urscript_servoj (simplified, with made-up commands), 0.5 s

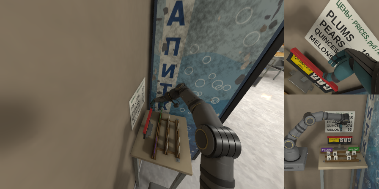R joints -4 35 12 65 41 75 -86, 519 232 254, -3 18 -98, -1 98 18, 30, tips 13 18 104, 18 60 105, 3 61 106. Torso joints 569. Base. Camera 25 184 709, 79 23 -57, 28 -96 0
servoj([-0.0650, 0.6071, 0.2098, 1.1343, 0.7176, 1.3007, -1.5038])
rq_move(159)
set_thumb([0.013, 0.018, 0.104])
set_index([0.018, 0.060, 0.105])
set_middle([0.003, 0.061, 0.106])
set_torso([0.569])
set_base([0.000, 0.000, 0.0000])

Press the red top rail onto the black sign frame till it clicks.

halt
